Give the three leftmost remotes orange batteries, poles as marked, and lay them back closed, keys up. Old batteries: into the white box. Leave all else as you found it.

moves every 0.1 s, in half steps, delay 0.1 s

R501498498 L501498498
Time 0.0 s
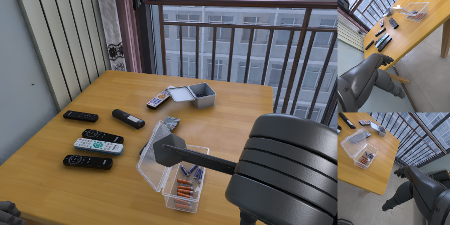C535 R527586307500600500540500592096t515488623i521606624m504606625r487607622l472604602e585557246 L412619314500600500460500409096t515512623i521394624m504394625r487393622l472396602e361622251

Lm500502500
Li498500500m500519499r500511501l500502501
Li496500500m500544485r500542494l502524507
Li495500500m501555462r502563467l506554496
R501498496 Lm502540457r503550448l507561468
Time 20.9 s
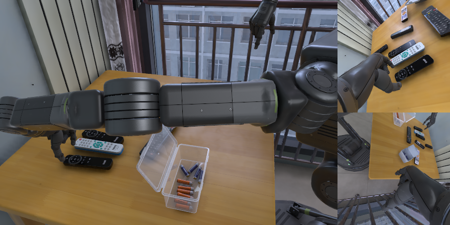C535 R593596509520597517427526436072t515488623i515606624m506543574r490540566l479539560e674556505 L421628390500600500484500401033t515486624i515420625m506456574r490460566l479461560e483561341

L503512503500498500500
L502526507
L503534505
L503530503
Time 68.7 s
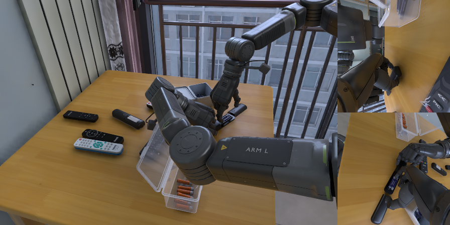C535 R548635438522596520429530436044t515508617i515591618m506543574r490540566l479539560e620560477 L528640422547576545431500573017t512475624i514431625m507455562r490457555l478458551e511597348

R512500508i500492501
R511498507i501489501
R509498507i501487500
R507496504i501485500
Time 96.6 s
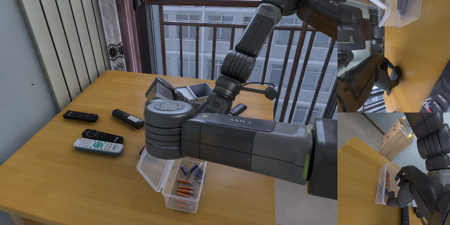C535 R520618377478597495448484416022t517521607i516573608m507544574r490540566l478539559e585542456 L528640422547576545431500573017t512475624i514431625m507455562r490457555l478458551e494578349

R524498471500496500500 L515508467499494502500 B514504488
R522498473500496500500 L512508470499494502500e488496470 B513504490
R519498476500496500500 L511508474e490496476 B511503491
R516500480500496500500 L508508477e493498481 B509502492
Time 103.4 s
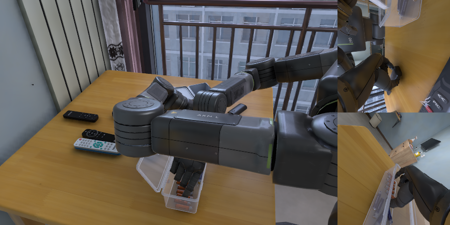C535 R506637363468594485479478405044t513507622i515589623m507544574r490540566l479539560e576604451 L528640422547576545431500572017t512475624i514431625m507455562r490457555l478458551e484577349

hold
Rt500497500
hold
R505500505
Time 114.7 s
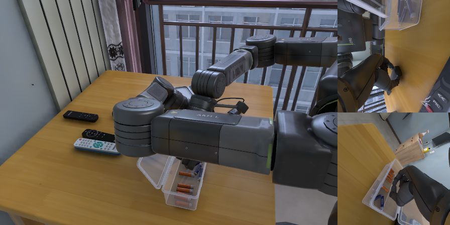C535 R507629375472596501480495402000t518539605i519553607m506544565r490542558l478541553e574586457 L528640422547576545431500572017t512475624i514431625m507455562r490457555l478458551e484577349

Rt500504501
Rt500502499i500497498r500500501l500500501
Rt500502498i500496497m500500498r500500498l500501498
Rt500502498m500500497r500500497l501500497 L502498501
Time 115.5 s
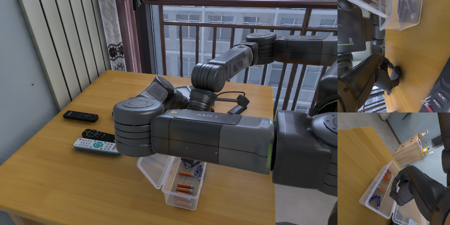C535 R507626374472596501480495402000t517540606i519552608m507544570r490540563l479539556e573584457 L528640422547576545431500572017t512475624i514431625m507455562r490457555l478458551e484577349

Ri501498499
hold
hold
R504496501t500502499 L504508501
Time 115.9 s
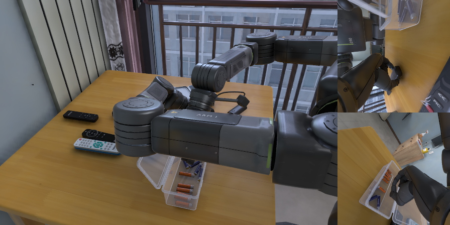C535 R507626374472596501480495402000t517541606i520552608m507544568r490541561l479540555e573584457 L528640422547576545431500572017t512475624i514431625m507455562r490457555l478458551e484577349

R504494499 L504514501499500502500e503516503
Le503516503
Rt500501499
L504510501
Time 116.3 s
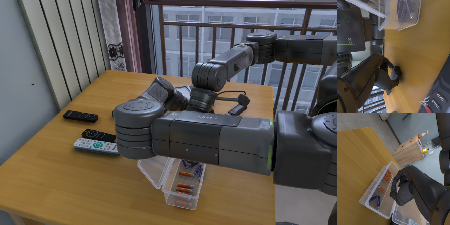C535 R508625374472596501480495402000t517541606i520552608m507544568r490541561l479540555e573584457 L528640422547576545431499572017t512475624i514431625m507455562r490457555l478458551e484578349

hold
L504510501
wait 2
R501498496499500498500t500500499i500500499
R500498492500500494500t500492502i499510500m500500503r500500502l500500501
R499498487500500492500t499484501i498519501m500500505r500500503l501498503
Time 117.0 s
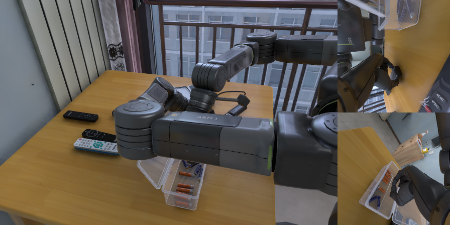C535 R508625374473596501480495402000t517540606i520552608m507544568r490541561l479540555e573584456 L528640422547576545431500572017t512475624i514431625m507455562r490457555l478458551e484578349

R499496489500500492500t499482500i497520500m500500505l500499504
R499496487500500492500r500500502
R499498489500502492500r500500502
R499498487500500492500i499501500
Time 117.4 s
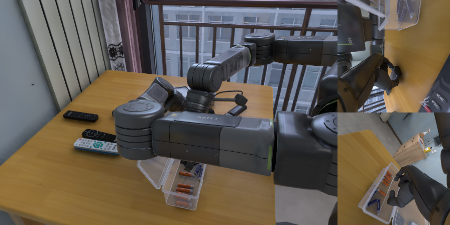C535 R507625371479598501479496402021t516522606i517572608m507543574r490541564l478539559e571583453 L528640422547576545431500572017t512475624i514431625m507455562r490457555l478458551e484578349

R499498489500500492500r500499501
R499498489500500492500r500499501
R501498488500502492500
R501498490500502492500
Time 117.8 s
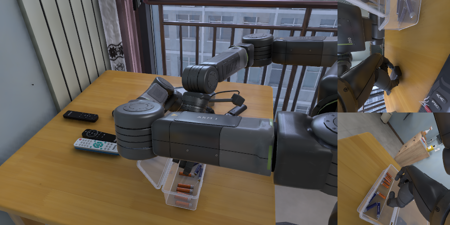C535 R507626369485599501479498402023t516521606i516574608m507544574r490540566l478539559e568583450 L528640422547576545431500572017t512475624i514431625m507455562r490457555l478458551e484578349

R499498489500500492500
R499498489500500492500
R501498490500500492500
R502498492
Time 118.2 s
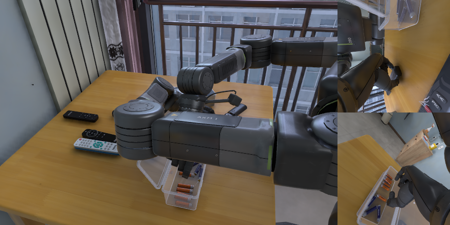C535 R507626367491600501478499402023t516521606i516574608m507544574r490540566l478539559e566583447 L528640422547576545431500572017t512475624i514431625m507455562r490457555l478458551e484578349

hold
R502498501
hold
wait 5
R502506509513500506500
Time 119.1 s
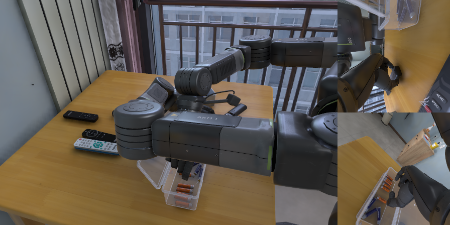C535 R507626365493600501478500402023t516521606i516574608m507544574r490540566l478539559e565583445 L528640422547576545431500572017t512475624i514431625m507455562r490457555l478458551e484578349

R503512518526500509500
R505516520534498511500
R505518520534498511500
R503518519532498511500
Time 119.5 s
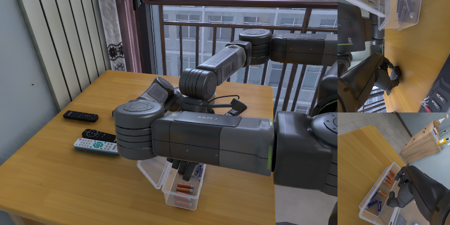C535 R507629369487597519478516404023t516521606i516574608m507544574r490540566l478539559e564578445 L528640422547576545431500572017t512475624i514431625m507455562r490457555l478458551e484578349

R503520519531496508500
R502528515523496506500e492512485
R504538509515498504500e496542491
R503536505e502550494
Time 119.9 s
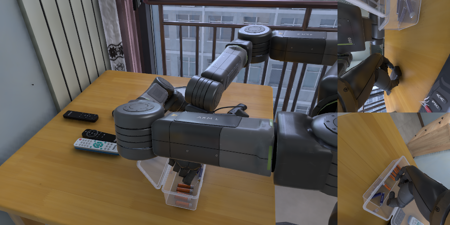C535 R507635374481591538479534408023t516521606i516574608m507544574r490540566l478539559e562578442 L528640422547576545431500572017t512475624i514431625m507455562r490457555l478458551e484578349

R502526501e504536495
R501516496
R500512492
R497508487l501500500
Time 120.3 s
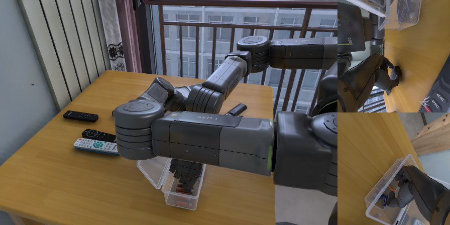C535 R506639373481590538479534408022t516521606i517572607m507544574r490540566l478539559e562583440 L528640422547576545431500572017t512475624i514431625m507455562r490457555l478458551e484578349

R498504485
R500492492
R502480501t501502500i500499501
R501466502498500499500t501508501i501492501
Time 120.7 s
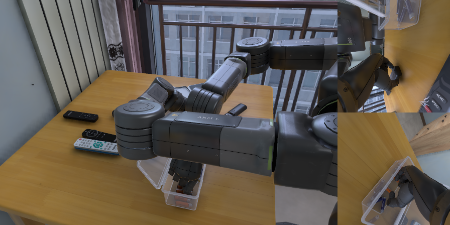C535 R506638371481591538479534408022t516521606i517573607m507544574r490540566l479539559e561583439 L528640422547576545431500572017t512475624i514431625m507455562r490457555l478458551e484578349

R502460501492502498500t501509501i501494500
R503468497485502496500t500503500i500498499m500500499r500500499l500500499
R502482494479504494500t500497500i500498500m500500501r500501500l500500501
R502490492475504493500t500500499i500495500r500501500l500500501
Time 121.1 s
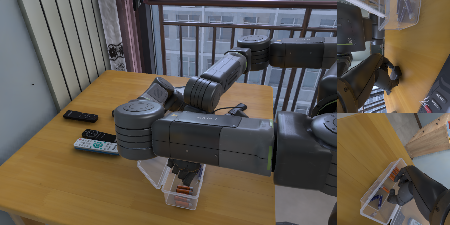C535 R506632370484594529478526406013t517527607i517566607m507544574r490540566l479539559e563582441 L528640422547576545431500572017t512475624i514431625m507455562r490457555l478458551e484578349

R502492492475502491500t500502500r500500501
R500494494475502491500t500504500e507510512
R500494492475502493500t500504500i500499500e506500514
R502492494475502493500t500504500e509506513
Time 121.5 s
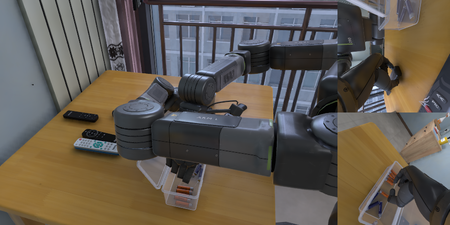C535 R506631368489598515478512403009t517529607i518562608m507543575r490540567l479539560e564585443 L528640422547576545431500572017t512475624i514431625m507455562r490457555l478458551e484578349

R502492494477500494500t500500499i500498499m500500499r500500499l500500499e508510510
R501496496485500496500t501502498i501496498m500500497r500500497l500500497e505506505
Rt500499500i500499500m499500500r500500499l500500499
Rt500502500i500499500m500500499r500500499
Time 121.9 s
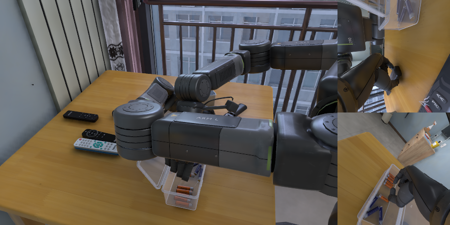C535 R506630366493600501477500403005t518532605i518559607m507543573r490540565l479539558e565586446 L528640422547576545431500572017t512475624i514431625m507455562r490457555l478458551e484578349

Rt500501501i500502501m500500502r500500501l500500501
Ri500502501r500500501
hold
hold
hold
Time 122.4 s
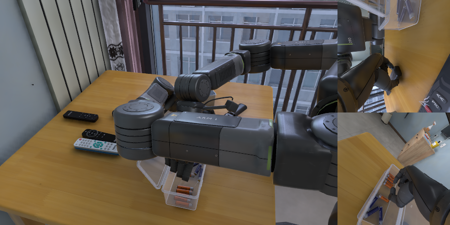C535 R506630366493600501477500403005t518533606i518561608m506543575r490540566l478539559e566586446 L528640422547576545431500572017t512475624i514431625m507455562r490457555l478458551e484578349

hold
R505510520500500515500
R508524538500498529500
R511536544500498531500
R509538534499500525500
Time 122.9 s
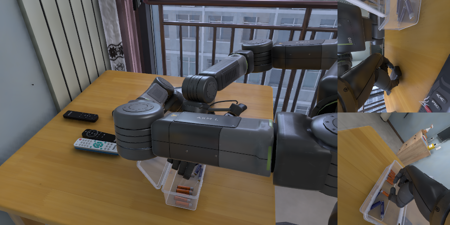C535 R506634371481598502478497402005t518533606i518562608m506543575r490540566l478539559e569588450 L528640422547576545431500572017t512475624i514431625m507455562r490457555l478458551e484578349

R505538518500500515500
R504534507
R502524501
R502516501
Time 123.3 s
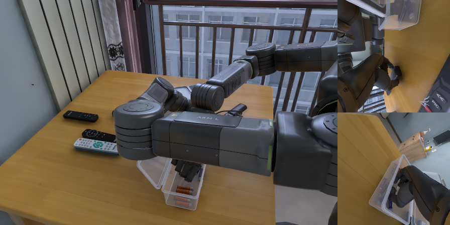C535 R507641374472596501479495402005t518533606i518562608m506543575r490540566l478539559e575594455 L528640422547576545431500572017t512475624i514431625m507455562r490457555l478458551e484578349

R502510501
R502510501l501500501
R501512502
R501510502498500499500
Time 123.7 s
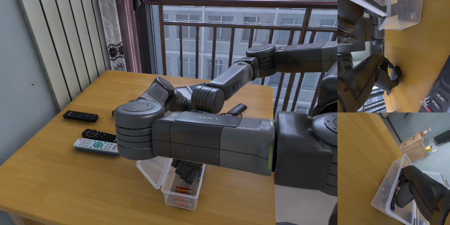C535 R507642374472596502479495402004t517533606i518562608m506543575r490540566l479539560e575595455 L528640422547576545431500572017t512475624i514431625m507455562r490457555l478458551e484578349

Rt500504501i500495500
Rt501504501
Ri501495500
Rt501503500i501495500
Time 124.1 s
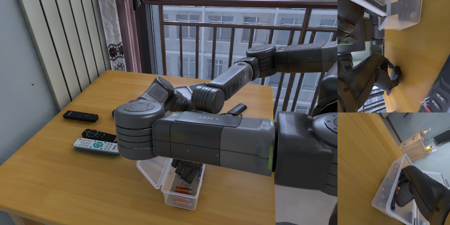C535 R507642374472596502479495402000t516535606i518557608m506543575r490540566l479539560e575595455 L528640422547576545431500572017t512475624i514431625m507455562r490457555l478458551e484578349

Ri500495500
Rt501499499i500498499
Rt502502498i501496497m500500497r500500498l500500498
Rr500500497
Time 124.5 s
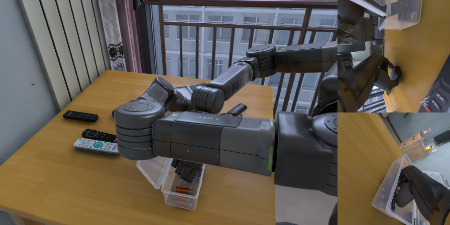C535 R507643374472596501479495402000t516535606i519556609m506543574r490540566l479539560e575595455 L528640422547576545431500572017t512475624i514431625m507455562r490457555l478458551e484578349

Rt502505498i501495497m500500497l500500497
Rm500500497r500500497
Rm500500497r500500497l500500498
Rm500500497r500500497l500500498
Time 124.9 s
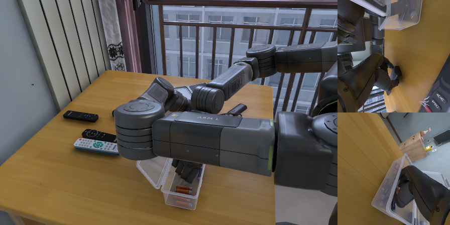C535 R507643374472596502479495402000t516535606i519555608m507543570r490540562l479539556e575595455 L528640422547576545431500572017t512475624i514431625m507455562r490457555l478458551e484578349

hold
Rm500500497r500501498l500501498
R501502502
R501494502
R501488502m500501498r499501498l500501498
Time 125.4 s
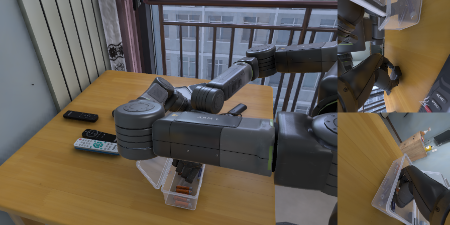C535 R507642374472596502479495402000t516535606i519555608m507544566r491541559l479540554e575595455 L528640422547576545431500572017t512475624i514431625m507455562r490457555l478458551e484578349

R502480501
R502462499t501503499i500497499m500501500l500500499
R502444499m500500502r500500501l501500501
R502428501r500500502l501499502e492456506
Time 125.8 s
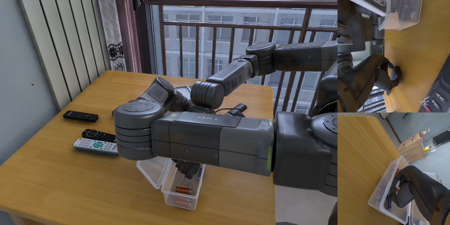C535 R507636374472596501479495402000t517534607i519555609m507545565r490541558l478541553e574592456 L528640422547576545431500572017t512475624i514431625m507455562r490457555l478458551e484578349

R502424501m500499502r500500502
R502446501
hold
hold
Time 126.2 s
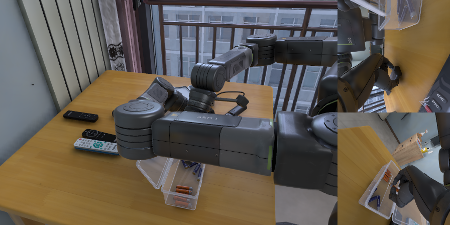C535 R507625374472596501479495402000t517534607i519555609m507543567r490541560l479540554e573585456 L528640422547576545431500572017t512475624i514431625m507455562r490457555l478458551e484578349

hold
hold
R504498501
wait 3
R516476525501528498500
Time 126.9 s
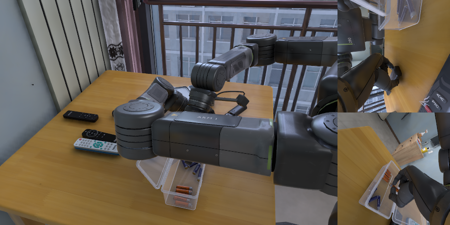C535 R507625374472596501479495402000t517534607i519555609m507543567r490541560l479540554e573585456 L528640422547576545431500572017t512475624i514431625m507455562r490457555l478458551e484578349

R530452550499554498500
R540438565499568498500
R541440563497570495500
R537442562497570495500t500504498i501496497
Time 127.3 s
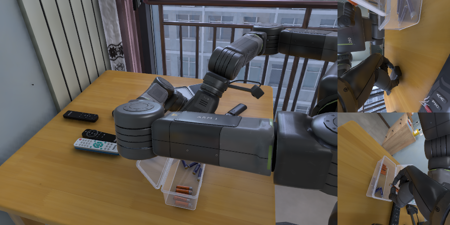C535 R514615386477597511441495420000t517534607i519555609m507543567r490541560l479540554e581577466 L528640422547576545431500572017t512475624i514431625m507455562r490457555l478458551e484578349

R536446564497570497500
R538456564497570497500t500505498i501495497m500501499
R539466563495570496500r500501499l500501499
R538478564495570496500m500501498r500501498
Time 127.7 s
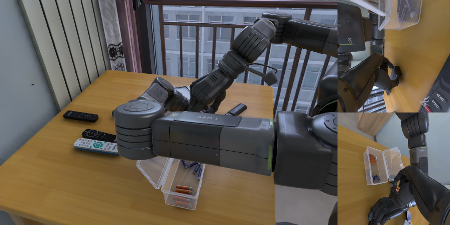C535 R520607398484597517412494452000t517534607i519555608m507544567r490541560l479540554e586572470 L528640422547576545431500572017t512475624i514431625m507455562r490457555l478458551e484578349

R538488564497570497500l500501498e519480514
R538500564496570499500e516484511
R538510564496570499500
R538524564496570499500
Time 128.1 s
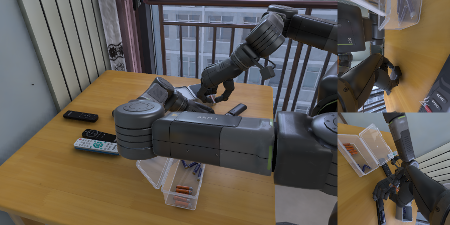C535 R529605413495598518400494505000t517534607i519555608m507545565r490542558l478541552e591568473 L528640422547576545431500572017t512475624i514431625m507455562r490457555l478458551e484578349

R538532564496570499500e512510508
R538540564496568499500e516490509
R538542564496566499500e517466507
R534544557498560501500e513460506
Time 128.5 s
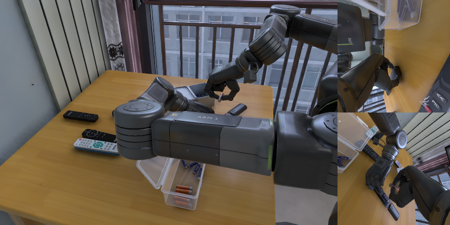C535 R537613426503599515414495551000t517534607i519555608m507545565r490542558l478541552e595566475 L528640422547576545431500572017t512475624i514431625m507455562r490457555l478458551e484578349

R529548547498552501500e508466502
R520554532498536501500e501484498
R513558520498522499500e498508499
R506564508500510500500e490532497
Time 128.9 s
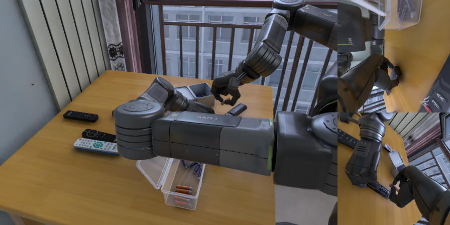C535 R541623433505599513431495572000t517534607i519555608m507545565r490542558l478541552e596562476 L528640422547576545431500572017t512475624i514431625m507455562r490457555l478458551e484578348

R501560502e490538497
R502542499e494526498
hold
hold
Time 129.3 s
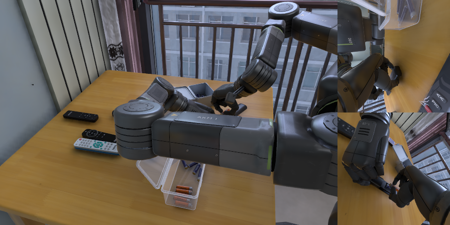C535 R541633434506599513433495574000t517534607i519555608m507545565r490542558l478541552e595568475 L528640422547576545431500572017t512475624i514431625m507455562r490457555l478458551e484578349

hold
hold
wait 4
R501506502491500510500
R503514505482500520500
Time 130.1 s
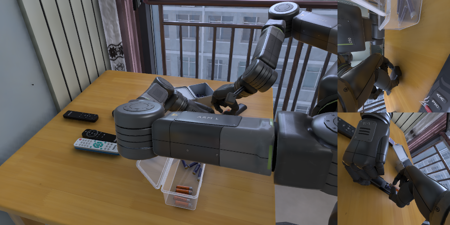C535 R541633433505599512433495574000t517534607i519555608m507545565r490542558l478541552e595568475 L528640422547576545431500572017t512475624i514431625m507455562r490457555l478458551e484578349

R507518506477498525500
R507516506479498523500
R505516504485498517500
R504518501491500510500
